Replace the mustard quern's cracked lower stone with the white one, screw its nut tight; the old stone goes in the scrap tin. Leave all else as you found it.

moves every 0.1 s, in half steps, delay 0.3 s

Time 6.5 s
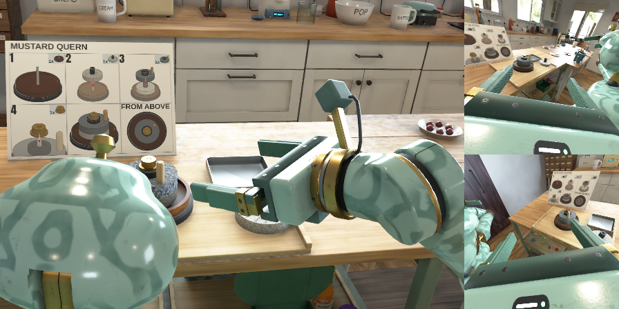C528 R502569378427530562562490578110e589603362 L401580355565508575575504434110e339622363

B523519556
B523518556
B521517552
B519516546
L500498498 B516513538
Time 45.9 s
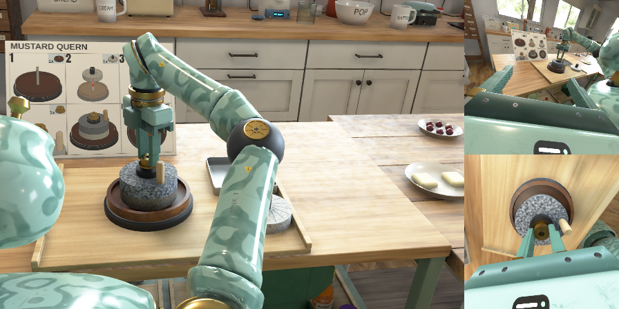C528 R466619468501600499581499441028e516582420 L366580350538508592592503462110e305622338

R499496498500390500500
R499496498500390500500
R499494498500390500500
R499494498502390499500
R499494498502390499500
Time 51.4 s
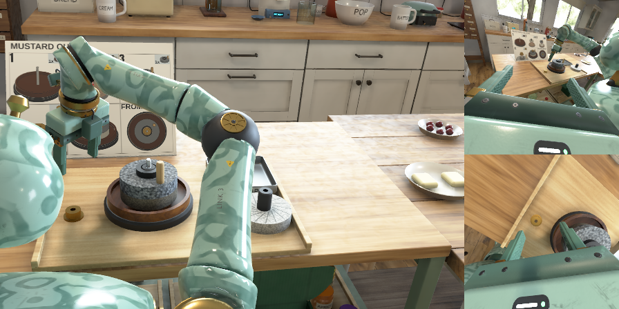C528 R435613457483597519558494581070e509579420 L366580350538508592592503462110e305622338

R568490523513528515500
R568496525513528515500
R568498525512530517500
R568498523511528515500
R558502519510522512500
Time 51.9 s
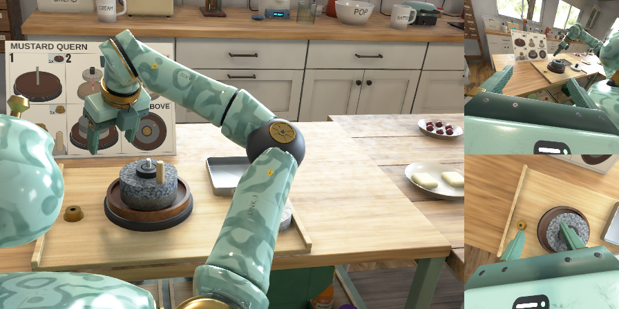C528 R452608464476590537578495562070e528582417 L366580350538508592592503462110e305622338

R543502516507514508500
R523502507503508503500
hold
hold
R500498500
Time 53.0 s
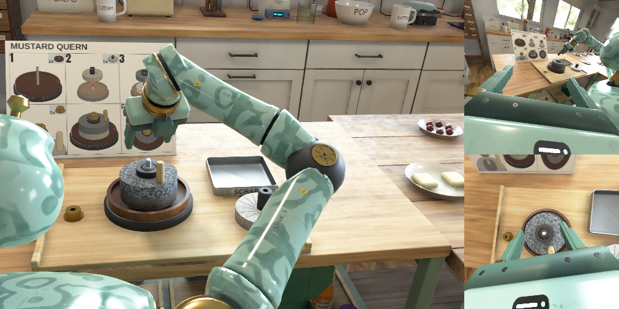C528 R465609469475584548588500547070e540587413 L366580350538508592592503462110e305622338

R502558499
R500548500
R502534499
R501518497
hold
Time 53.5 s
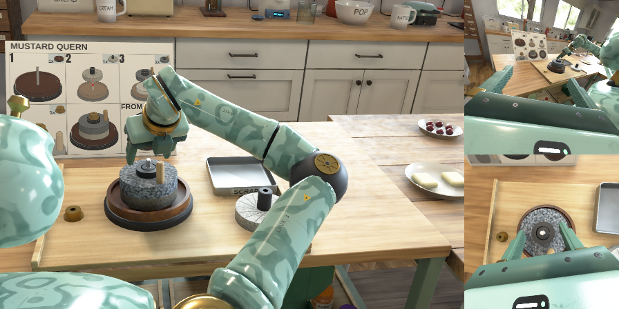C528 R465621469475584548588500547067e543594414 L366580350538508592592503462110e305622338

hold
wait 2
R500498500500500500460
R500498500500500500460
R499500498500500500460
R499500498501500502490
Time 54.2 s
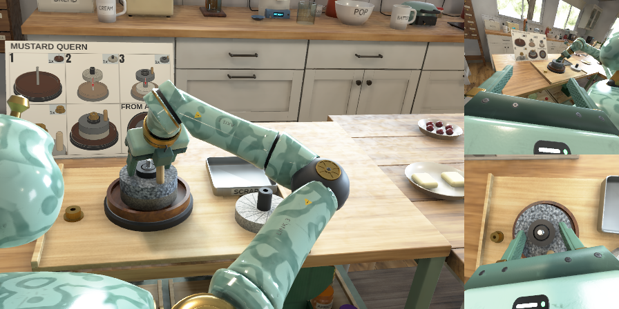C528 R466624469475584547588500547067e543595414 L366580350538508592592504462110e305622338

R499484498500500500490
R499460498500500500490
R499432498
R503414495
R501412496
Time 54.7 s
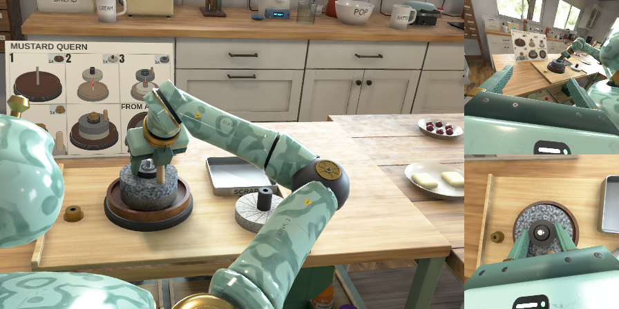C528 R465623469476585547589500547050e542594414 L366581350538508592592503462110e305622338

R497416497503498501500
R480432508
R448452527502496499500
R419476542502494499500
R407492550502492499500
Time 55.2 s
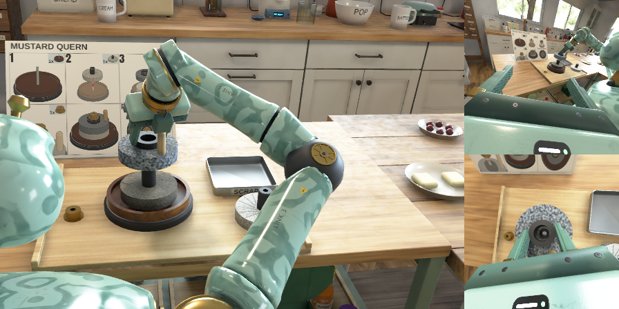C528 R465603469475584547588500547050e537584413 L366580350538508592592503462110e305622338

R407506550503492501500
R412522546503494501500
R422540539503494501500
R437560532502494499500
R455574524502494499500
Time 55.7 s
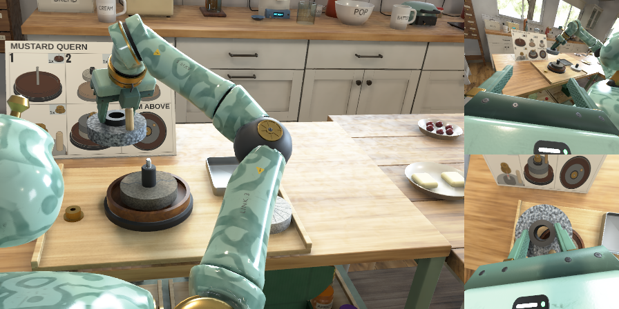C528 R443601482472585545585500553050e512583421 L366580350538508592592503462110e305622338

R471582515502494499500
R485584505501494502500
R494586500501494502500
R501576497500496500500
R503558495
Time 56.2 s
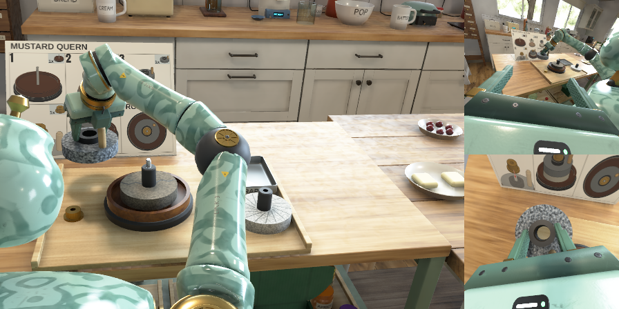C528 R429621489470584544582500557050e504594427 L366581350538508592592503462110e305622338

R503532495500498500500
hold
hold
R501496497502500499500
hold
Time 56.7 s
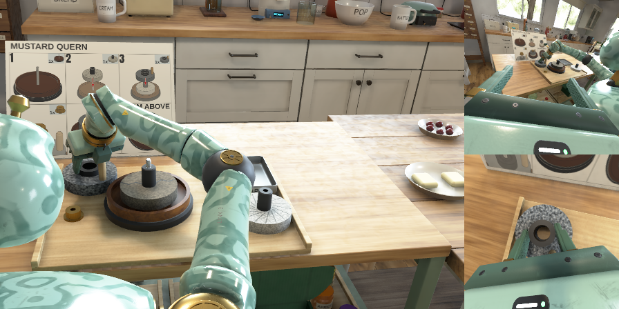C528 R428637489468584543580500560050e507602428 L366580350538508592592503462110e305622338

hold
R499500498502500499518
hold
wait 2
R502484499
R502456499
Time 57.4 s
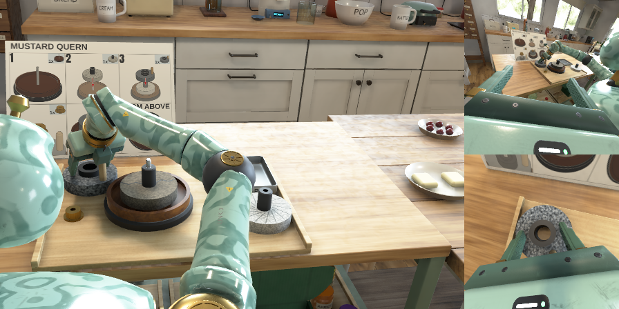C528 R428637489468584543580500560068e507602428 L366580350538508592592503462110e305622338

R506426494500502500500
R517408488500506500500
R538408480500508500500
R559426467500508500500
R577450459500510500500
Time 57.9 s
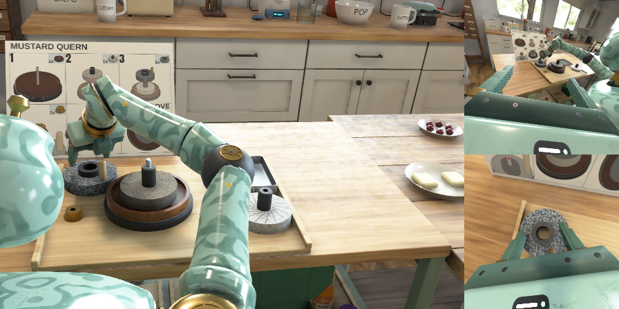C528 R429626489469584544581500559068e507594427 L366581350538508592592503462110e305622338

R590476453500510500500
R593494450498508501500
R593500450497508499500
R582502455497508499500
R564506463497506499500
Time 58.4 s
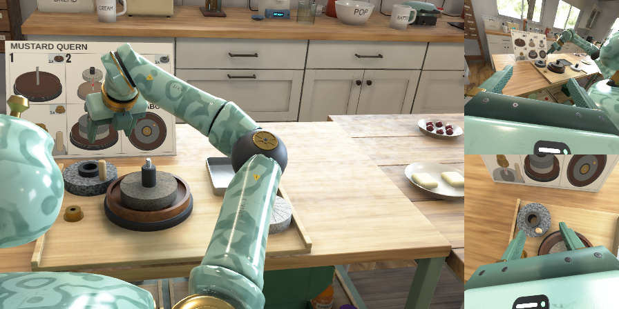C528 R448612479472584547586500552068e527589420 L366581350538508592592503462110e305622338

R541508477
R517504488
hold
R501500497500502500500
R502500499
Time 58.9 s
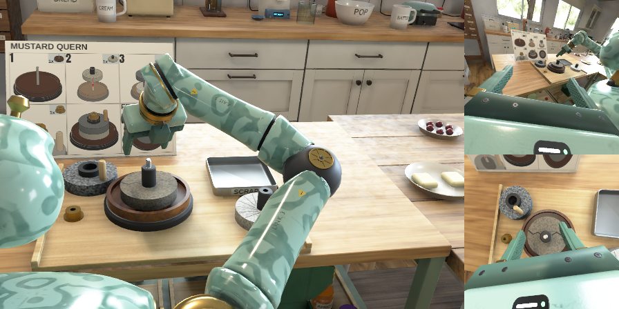C528 R465613470475584548588500547068e540590414 L366580350538508592592504462110e305622338

hold
hold
hold
R499520498500500500480
R499542498
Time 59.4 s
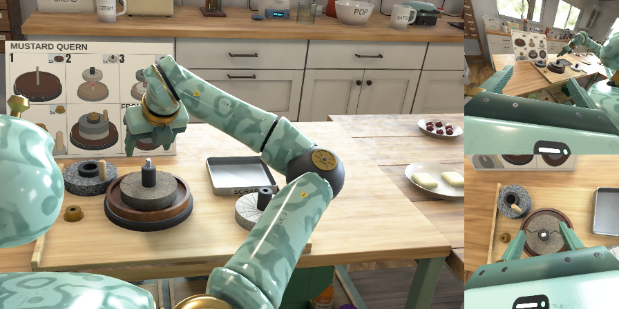C528 R465613470475584548589500547068e540590414 L366580350538508592592503462110e305622338

R502560499
R502564499
R502554499
R500538500
R499520498
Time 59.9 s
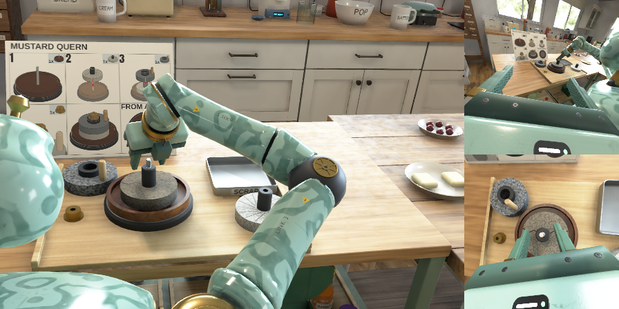C528 R465625470475584548589500547048e542596415 L366580350538508592592503462110e305622338

hold
hold
hold
hold
R502498499500500500460
R502498499500500500460
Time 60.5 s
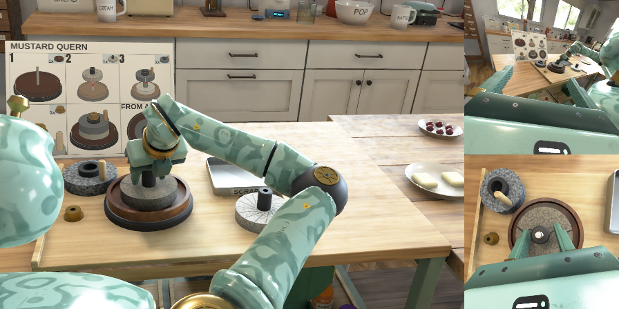C528 R465630470475584548588500547048e543599415 L366580350538508592592504462110e305622338

R499498498500500500469
hold
R500486500
R500460500
R499432498
R501416497
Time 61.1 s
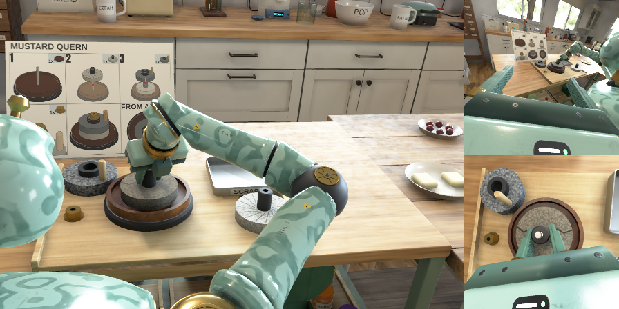C528 R465630470475585547588500547030e543599415 L366580350538508592592503462110e305622338

R501418497
R501414497
R501414496
R501418496
R514426506503504501500
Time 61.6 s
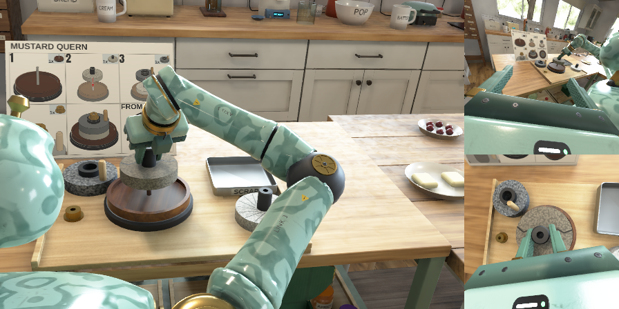C528 R465614470475585547588500547030e540590414 L366580350538508592592503462110e305622338

R536436522503510501500
R562454537502512499500
R580476548502514499500
R591490557503516501500
R596496558501516502500
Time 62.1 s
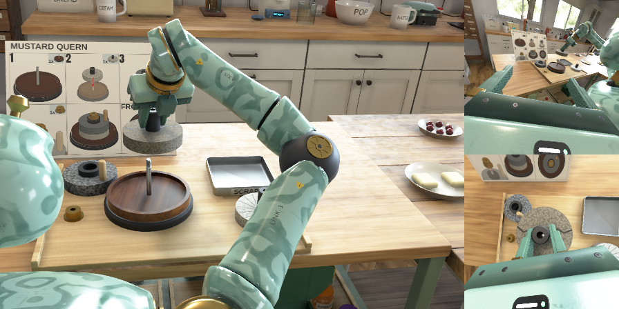C528 R470596473477585548590500543030e537582412 L366580350538508592592503462110e305622338

R595496556500516500500
R591500555502514499500
R586512553502514499500
R583530550502516499500
R571548541502514499500
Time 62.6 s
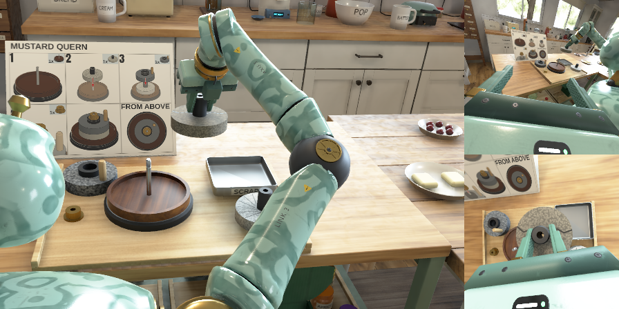C528 R495595489484585551595500530030e541584411 L366580350538508592592503462110e305622338

R554564531500512500500
R538574522500514500500
R523580512500514500500
R511576503500510500500
R504562499500508500500
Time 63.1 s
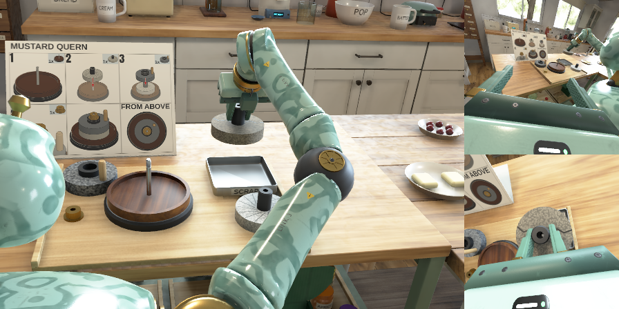C528 R513609502491585552598500517030e545593412 L366580350538508592592504462110e305622338

R501538496
R498512494
hold
hold
R499492496
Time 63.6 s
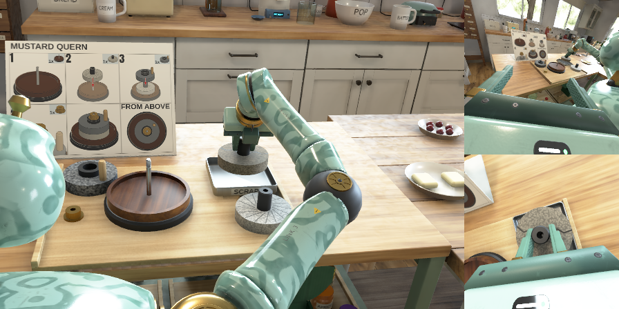C528 R516627503495585553600500510030e549600411 L366580350538508592592503462110e305622338

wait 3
R501492496502500499500
hold
R498490494
hold
hold
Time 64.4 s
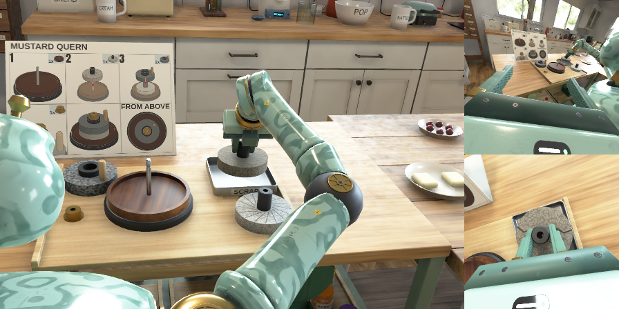C528 R516627503495585553600500510030e549600411 L366580350538508592592503462110e305622338

hold
R497514497
R493536498
R495540497e508514498
R499530496e507506496
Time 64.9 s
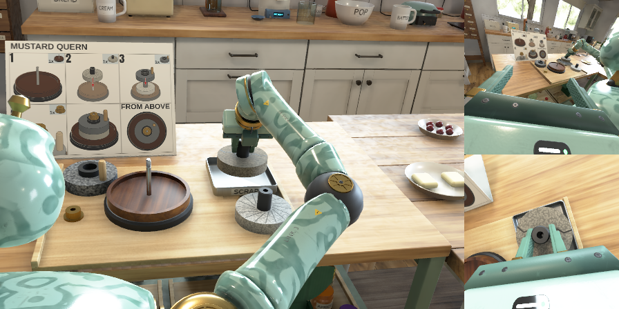C528 R515628503495584553600500510030e549601411 L366580350538508592592503462110e305622338

R500512494
R501498496
hold
hold
R499498498500500500526
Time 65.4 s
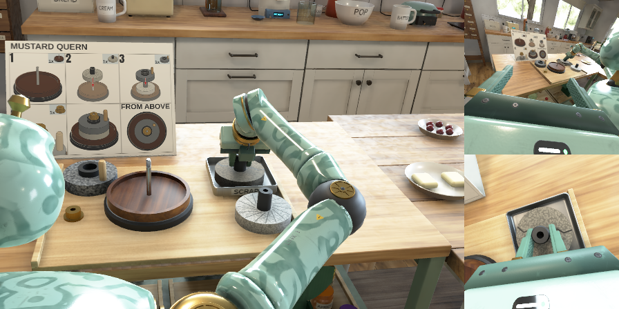C528 R514636503495585553600500510030e550603411 L366580350538508592592504462110e305622338

hold
hold
hold
R503486495
R505458488
R511438467500504500500
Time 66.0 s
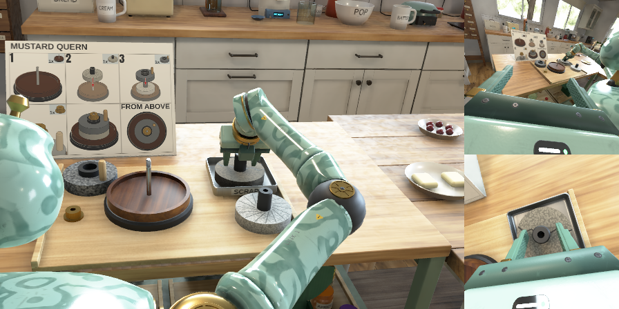C528 R514636503494584553599500510056e550603411 L366581350538508592592503462110e305622338

R520436437500508500500
R528450414497510499500
R532472400496510499500
R532490396496510501500
R534498395496510501500
